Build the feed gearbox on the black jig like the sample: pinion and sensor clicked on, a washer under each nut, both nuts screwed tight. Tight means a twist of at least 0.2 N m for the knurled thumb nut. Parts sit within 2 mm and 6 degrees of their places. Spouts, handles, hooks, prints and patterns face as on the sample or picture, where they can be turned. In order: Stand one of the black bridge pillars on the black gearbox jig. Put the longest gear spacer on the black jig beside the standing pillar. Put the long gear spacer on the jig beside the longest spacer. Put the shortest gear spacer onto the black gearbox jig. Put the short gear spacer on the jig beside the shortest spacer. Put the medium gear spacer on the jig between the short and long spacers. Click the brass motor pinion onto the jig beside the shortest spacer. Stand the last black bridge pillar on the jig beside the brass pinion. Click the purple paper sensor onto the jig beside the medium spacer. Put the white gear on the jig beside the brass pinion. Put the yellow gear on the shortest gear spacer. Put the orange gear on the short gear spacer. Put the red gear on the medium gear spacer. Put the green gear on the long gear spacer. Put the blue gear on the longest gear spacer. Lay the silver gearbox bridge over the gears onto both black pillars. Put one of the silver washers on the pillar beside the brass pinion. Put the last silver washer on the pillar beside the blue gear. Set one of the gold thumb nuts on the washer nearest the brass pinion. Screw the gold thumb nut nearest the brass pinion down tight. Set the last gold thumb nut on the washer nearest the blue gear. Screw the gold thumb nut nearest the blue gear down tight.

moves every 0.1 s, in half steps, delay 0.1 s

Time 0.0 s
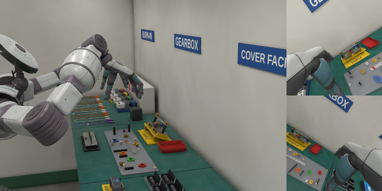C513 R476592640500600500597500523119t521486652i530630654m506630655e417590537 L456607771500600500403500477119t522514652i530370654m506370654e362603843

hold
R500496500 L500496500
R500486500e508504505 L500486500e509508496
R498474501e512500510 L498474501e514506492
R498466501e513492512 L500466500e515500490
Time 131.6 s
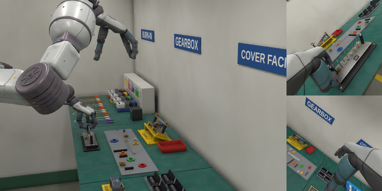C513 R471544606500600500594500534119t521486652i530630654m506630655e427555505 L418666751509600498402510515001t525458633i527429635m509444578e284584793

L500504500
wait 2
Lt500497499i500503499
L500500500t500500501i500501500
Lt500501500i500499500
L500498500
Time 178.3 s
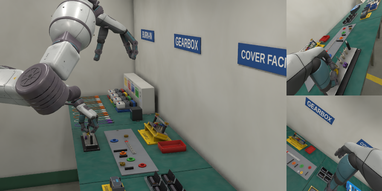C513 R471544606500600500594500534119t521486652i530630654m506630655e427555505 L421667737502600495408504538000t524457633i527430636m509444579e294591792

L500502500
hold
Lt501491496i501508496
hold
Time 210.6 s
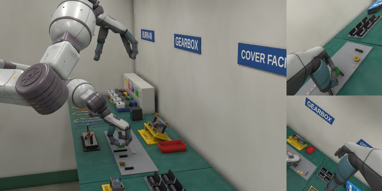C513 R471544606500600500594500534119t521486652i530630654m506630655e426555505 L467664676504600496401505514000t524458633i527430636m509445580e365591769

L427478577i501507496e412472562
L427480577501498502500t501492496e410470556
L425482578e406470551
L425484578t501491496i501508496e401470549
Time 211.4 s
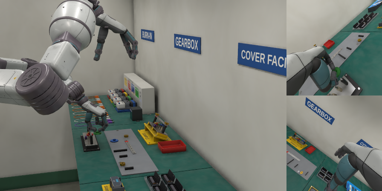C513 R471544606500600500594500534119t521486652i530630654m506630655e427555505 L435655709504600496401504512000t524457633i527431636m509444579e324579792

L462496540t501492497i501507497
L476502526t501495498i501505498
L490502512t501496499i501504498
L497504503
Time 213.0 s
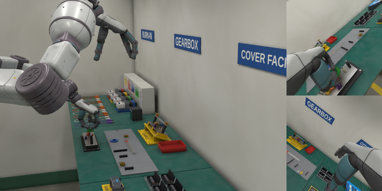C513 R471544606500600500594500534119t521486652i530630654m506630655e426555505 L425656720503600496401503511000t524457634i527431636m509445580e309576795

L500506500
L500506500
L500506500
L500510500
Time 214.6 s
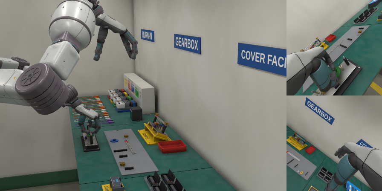C513 R471544606500600500594500534119t521486652i530630654m506630655e426555505 L425662720503600496401504511000t524457634i527431635m509445580e310579794

Li501507497
Lt501491496
Lt501496498i501504498
L500502500t501500500i500500499
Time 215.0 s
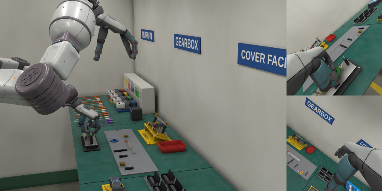C513 R471544606500600500594500534119t521486652i530630654m506630655e426555505 L425662720503600495401504511000t524457634i527431635m509444579e310579794

Lt500501500i500499500
L500500500
L500494500t500502500i500498500
L500484500t500502500
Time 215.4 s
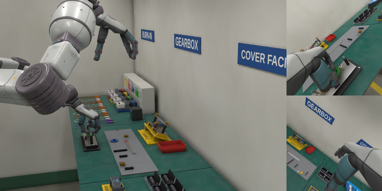C513 R471544606500600500594500534119t521486652i530630654m506630655e426555505 L425663720503600495401503511001t525458634i527430635m509444579e310579794

L504472500t500505500i499493500m500501506
L511460502t500506500i499491500m500500507e506476504
L529468508500502500500t500504500m500500507
L555492515t500501500m500500507
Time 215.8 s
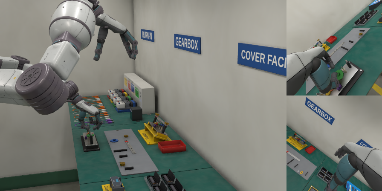C513 R471544606500600500594500534119t521486652i530630654m506630655e427555505 L427656721503600496401504512010t524463633i526422635m509444585e310576794

L579518521500504500500m500501506
L592532527500504500500m500501505
L590534528e568512482
L580530523500502500500
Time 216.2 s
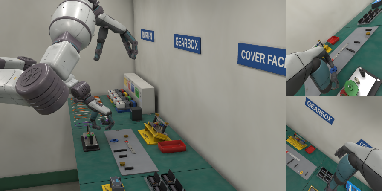C513 R471544606500600500594500534119t521486652i530630654m506630655e427555505 L446661726502600495401503514010t524464633i526420635m509446592e325578792

L560520518
L541510512
L523504508
hold
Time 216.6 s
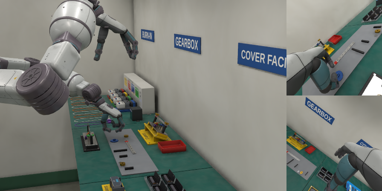C513 R471544606500600500594500534119t521486652i530630654m506630655e427555505 L456664729502600495401503515010t524464633i526420635m509446593e332579789

L502500499
hold
hold
L498514501
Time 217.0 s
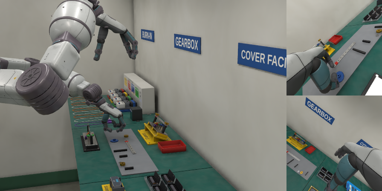C513 R471544606500600500594500534119t521486652i530630654m506630655e427555505 L456664729503600495401503515010t524464633i526420635m509446593e333580789

L498530501
L497546499499502498500
L500550500e504518494
L501542502
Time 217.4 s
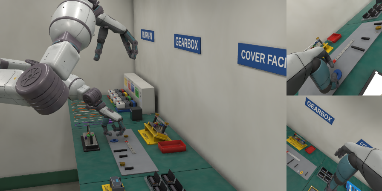C513 R471544606500600500594500534119t521486652i530630654m506630655e427555505 L456671729503600495401504516010t524464633i526420635m509446593e333582788

L500526500
L497514499
hold
L500500500
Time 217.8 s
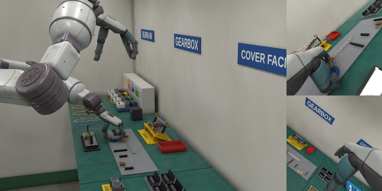C513 R471544606500600500594500534119t521486652i530630654m506630655e427555505 L456676729504600495401504516010t524464633i526420635m509446593e334585788

hold
Lt500499500i500501500
Lt500495500i500505501
hold
Li501505500
Lt500498500i501506500
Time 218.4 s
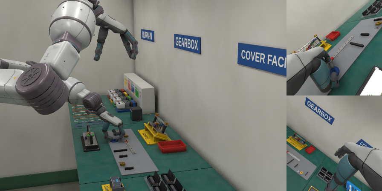C513 R471544606500600500594500534119t521486652i530630654m506630655e427555505 L456676729504600495401504516005t524460633i526424636m509446593e334585788

Lt500498500i501506500
Lt500497500i501505500
Lt500500499i500501499
Lt500496497i500504497m500500498
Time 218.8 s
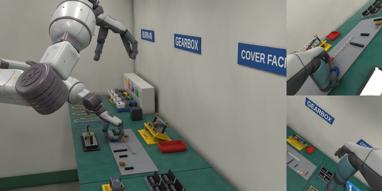C513 R471544606500600500594500534119t521486652i530630654m506630655e427555505 L456676729504600495401504516000t524458634i527430636m509446593e334585788

Lt501493496i501506495m500501496
Li501507496
L500492500i501507497m500500496
L500484500t501495498i501505498m500500496
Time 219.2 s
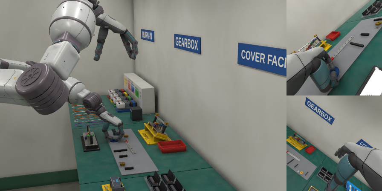C513 R471544606500600500594500534119t521486652i530630654m506630655e427555505 L456676729504600495401504516000t524458633i527430635m509446589e334585788

L497472497t501496499i501504498m500500496
L489462494502498499500m500500496
L476454488t500496499m500500496
L462450480m500500497
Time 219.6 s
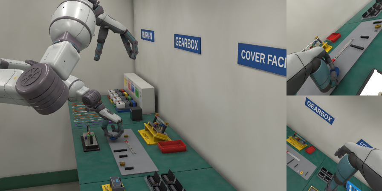C513 R471544606500600500594500534119t521486652i530630654m506630655e427555505 L455671729504600496401504515000t525458633i527430636m509446584e332583789

L448448471501498502500m500499497e469476514
L437450464e465476514
L430456456500498500500t501495498i501505497m500499498e460482513
L425462456498496501500t501494498i501506497m500499499
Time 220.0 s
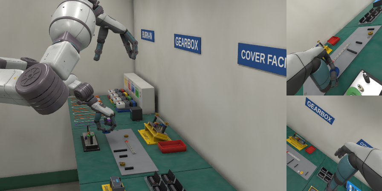C513 R471544606500600500594500534119t521486652i530630654m506630655e426555505 L444660723504600496401504514000t524458633i527430636m509445580e325579791

L431476460t501493497i501507496m500499499
L444486466501498502500i501508496
L458498475t501492496
L475504484t501493497
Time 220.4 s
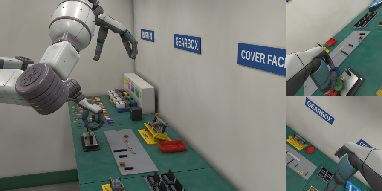C513 R471544606500600500594500534119t521486652i530630654m506630655e426555505 L430654714504600496401505512000t524458633i527430636m509444579e317578793

L488506492i501507496
L497506499t501496498i501505497m500500499
Lt501497499i501504498m500501500
hold
